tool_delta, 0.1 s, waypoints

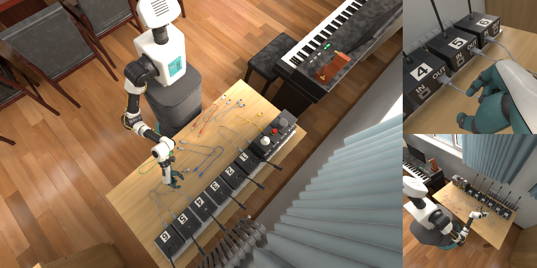R -119 1103 119, 66 72 -23, -37 5 -93, 16, tips 14 25 124, 15 69 126, 7 43 73, -10 41 66, -22 39 59. Base. Camera 1199, 0 94 35, 100 0 0

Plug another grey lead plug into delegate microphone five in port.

R484482491521500476499t500500500i500500500m500500500r500500500l500500500 B500500500
